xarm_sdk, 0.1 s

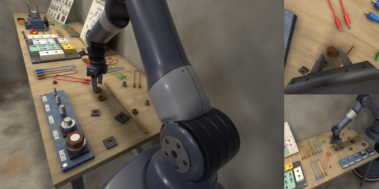R 597 -72 41, 0 0 -100, 62 -78 0, 50. Base. Camera 14 225 483, 55 -59 -59, -65 -75 15
arm.set_servo_cartesian([596.5, -72.0, 41.5, -180.0, -0.2, 38.5])
arm.set_gripper_position(390)
base.move(0.0, 0.0, 0.0)

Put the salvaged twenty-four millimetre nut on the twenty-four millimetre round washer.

arm.set_servo_cartesian([596.1, -72.1, 39.6, -180.4, -0.3, 38.5])
